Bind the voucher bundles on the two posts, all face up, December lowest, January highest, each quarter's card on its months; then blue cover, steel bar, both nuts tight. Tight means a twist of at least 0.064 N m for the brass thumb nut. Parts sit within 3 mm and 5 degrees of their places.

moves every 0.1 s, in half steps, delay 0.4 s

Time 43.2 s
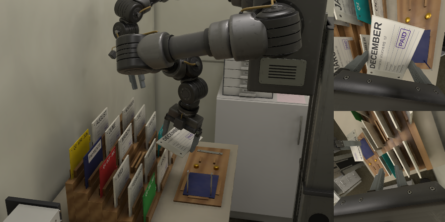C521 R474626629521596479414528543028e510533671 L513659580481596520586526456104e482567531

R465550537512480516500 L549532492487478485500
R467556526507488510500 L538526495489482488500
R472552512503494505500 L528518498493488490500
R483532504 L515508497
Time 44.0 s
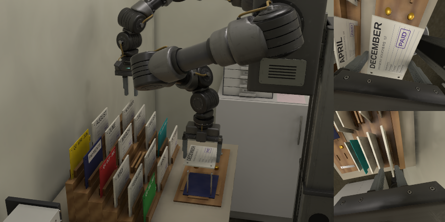C521 R464639644501600499401501517028e509536670 L532672577499600500598501482104e491581540

hold
R500516500 L496502483e491496487
R502530499 L492506469500500497500e486498473
R503536498 L494506475
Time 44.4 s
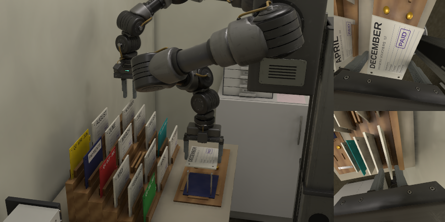C521 R463641643500600500401500517028e509537670 L533673577500600500598500482104e491582540

R500530497 L497506490
R502520499 L499508498
R501506502500502500500 L501514502
L501532502
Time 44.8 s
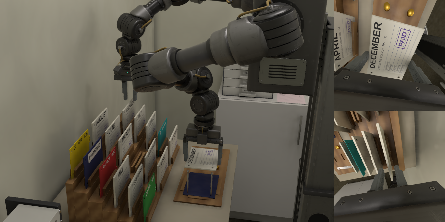C521 R464644644500600500401500517028e508539669 L532673574500600500598500482104e489582537

L500554500
L502576499
L499584498
L499570498
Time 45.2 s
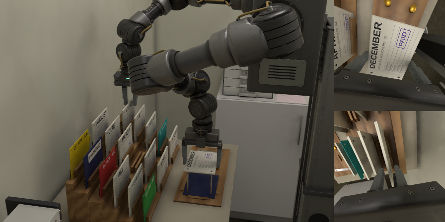C521 R464648643500600500402500517028e508543669 L532675573501600500598499482104e489583535

L500544500e515522497
L500522500
hold
R500500500500500500472 L502500499500500500510
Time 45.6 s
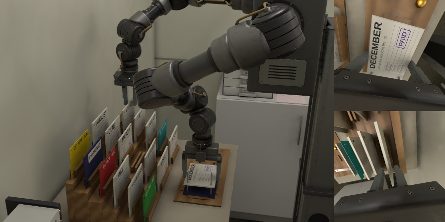C521 R464648643500600500402500518028e508543669 L532690573501600500598499482104e494593533

hold
R500500500
hold
hold
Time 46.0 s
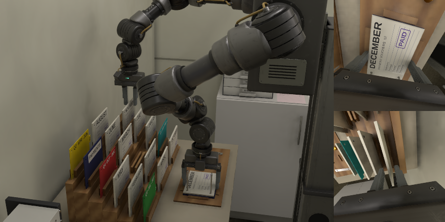C521 R464648644500600500402500518028e508542669 L532696573501600500598499482104e496596532

hold
hold
hold
R500474500 L500472500
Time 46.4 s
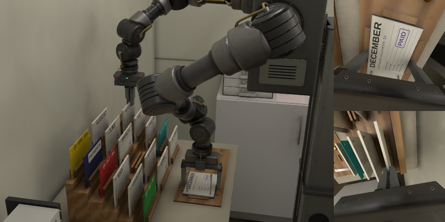C521 R464648644500600500402500518005e508543669 L532696573501600500598499482110e496596532

R500444500 L500442500
R502414499 L500418500
R502400496 L500402500e470438516
R503394493499502498500 L494394499502502503500e467420523
R508400487495506493500 L486396500505508507500e469400532
R515434470491514487500 L468412500508516511500e471400521
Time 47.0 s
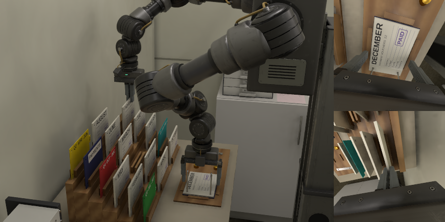C521 R464643644500600500402500518005e508539670 L532690573501600500598499482110e494593533

R522474455487522482500 L453430499510524517500e473422500
R522500448485526479500 L446442499513528518500e477442482
R523508447484526477500 L446446499514528520500
R522510445484526477500 L446448499515526521500
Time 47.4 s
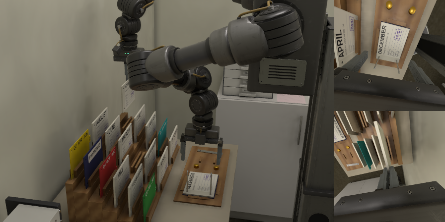C521 R464621642501600498402502520005e512524672 L530669573498600503598502480110e487577537

R526512447485526479500 L447448501515526521500
R525510448483526480500 L448448503514528520500
R523510447483526480500 L448446500514528520500
R523510447483526480500 L448446500515528521500
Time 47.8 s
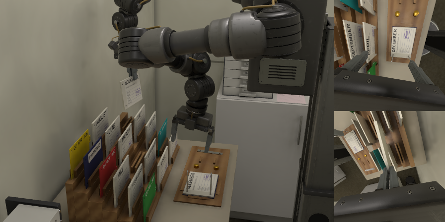C521 R469619632515598487408519536005e510526669 L520655573486598513591518463110e482562535

R522510445485526479500 L448448500515528521500
R522508445485526479500 L447446501517528520500
R522508448483526480500 L450446501517526520500
R522508448483526480500 L450446501517526520500
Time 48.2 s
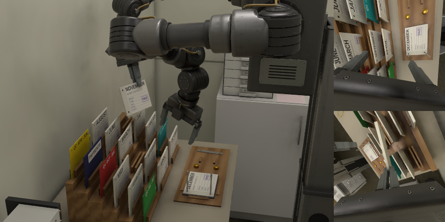C521 R475621621526592472421537549005e508533669 L508644573476593527578535448110e477553524

R522510448483526480500 L451448503514528520500
R521510446483526480500 L448462513514528520500
R520508449483526480500 L443478523514526520500
R515506460487522482500 L450504530512516514500
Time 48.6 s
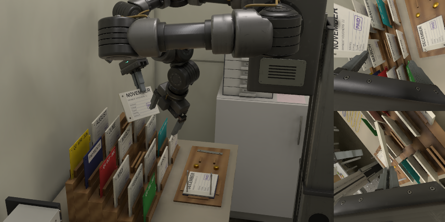C521 R479623609533584457439554558005e509542670 L497632573470585543560552439110e474550504

R512504472491516487500 L469524532506508505500
R507502485 L487522524
hold
hold
